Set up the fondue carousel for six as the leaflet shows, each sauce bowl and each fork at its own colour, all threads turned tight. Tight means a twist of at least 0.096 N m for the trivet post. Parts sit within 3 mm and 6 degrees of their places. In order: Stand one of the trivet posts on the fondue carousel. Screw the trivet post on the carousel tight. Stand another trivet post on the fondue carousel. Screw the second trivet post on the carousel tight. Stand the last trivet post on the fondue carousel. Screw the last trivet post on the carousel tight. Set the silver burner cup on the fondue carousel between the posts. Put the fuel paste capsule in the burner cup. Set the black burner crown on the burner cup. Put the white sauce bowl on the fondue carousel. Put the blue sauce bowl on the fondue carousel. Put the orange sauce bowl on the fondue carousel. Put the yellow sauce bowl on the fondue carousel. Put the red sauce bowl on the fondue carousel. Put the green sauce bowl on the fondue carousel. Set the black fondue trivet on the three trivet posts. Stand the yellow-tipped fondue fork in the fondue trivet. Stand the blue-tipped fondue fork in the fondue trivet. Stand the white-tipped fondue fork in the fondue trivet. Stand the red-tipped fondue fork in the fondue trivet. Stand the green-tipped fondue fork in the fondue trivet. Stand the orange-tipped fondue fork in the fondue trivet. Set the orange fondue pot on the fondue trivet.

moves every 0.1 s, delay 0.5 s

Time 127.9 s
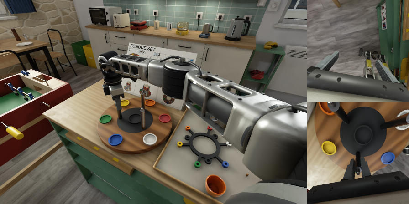C538 R461603376500600500522500402017e517543331 L391557243500600500582500557110e384524174 E466537

R499500500500456500500
R500500500500446500500
R500499500500444500500
R500499500500444500500
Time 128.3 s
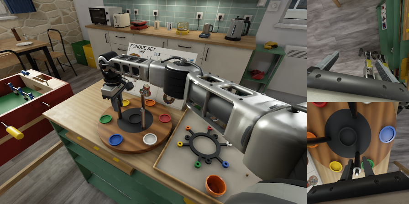C538 R461604376500600500464500407027e517543331 L391557243500600500583500557110e384524174 E466537

R500500500500444500500
R500500500500445500500
R500500500500445501500
R500500500500444501500
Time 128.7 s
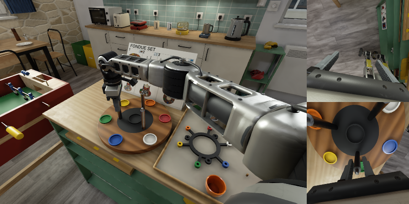C538 R461604376500600500526500403027e517543331 L391557243500600500582500557110e384524174 E466537

R500500500500444500500
R500500501501444500500
R500500500501444500500
R500500500500445500500
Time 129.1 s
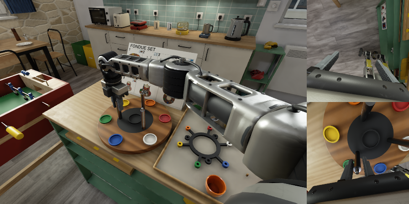C538 R461604376500600500589500454027e518543331 L391557243500600500583500557110e384524174 E466537

R500500500500445500500
R499500500500444500500
R500500500500444500500
R500500500500445500500
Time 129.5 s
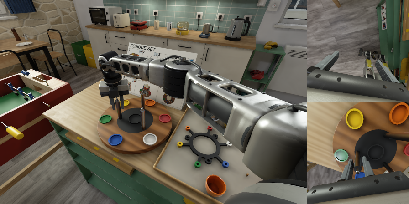C538 R461604376500600500594500535027e518542331 L391557243500600500583500557110e384524174 E466537

R500500501500445500500
R500500500500444500500
R500500500500444500500
R500500500500444500500
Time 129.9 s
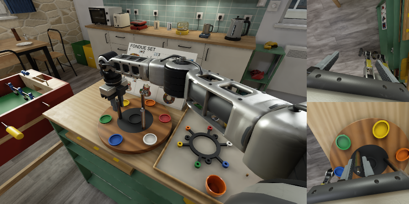C538 R461604376500600500537500593027e517542331 L391557243500600500582500557110e384524174 E466537

R500500500500444500500
R500500500500445500500
R500500500500445500500
R500500500500444500500
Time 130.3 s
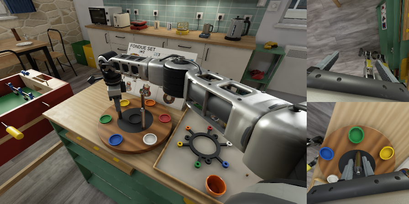C538 R461604376500600500457500590027e517542331 L391557243500600500582500557110e384524174 E466537

R500500500500448500500
R500500500500468500500
R500500500500488500500
hold
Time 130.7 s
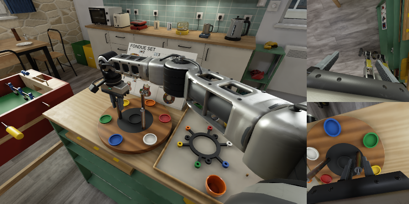C538 R461604376500600500404500529027e517542331 L391557243500600500582500557110e384524174 E466537

hold
R500500500500501500473
hold
hold
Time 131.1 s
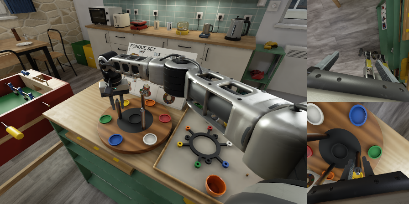C538 R461604376500600500405500470027e517542331 L391557243500600500582500557110e384524174 E466537

hold
R500500500500503500500
R500500500500523500500
R500500500500544500500
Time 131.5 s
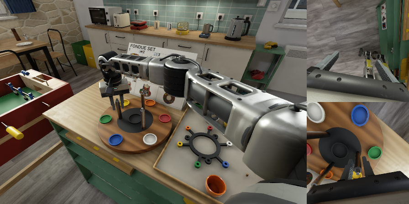C538 R461604376500600500405500470018e518542331 L391557243500600500583500557110e384524174 E466537

R500500500500554500500
R500500500500555500500
R500500500499555500500
R500500500499556500500
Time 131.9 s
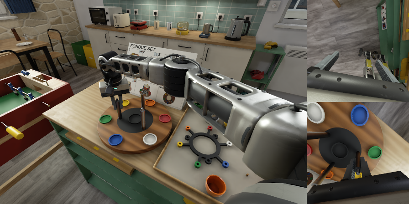C538 R461604376500600500401500483017e517542331 L391557243500600500582500557110e384524174 E466537

R501500499500556500500
R501500499500556500500
R501500499499556500500
R501500499499556500500
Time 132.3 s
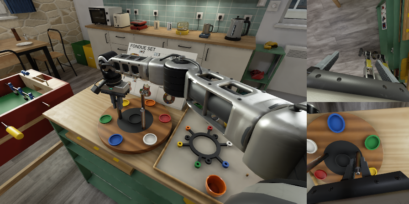C538 R461604376500600500420500560017e517542331 L391557243500600500582500557110e384524174 E466537

R501500499500556500500
R501500499500555500500
R501500498500555501500
R501500498500556501500
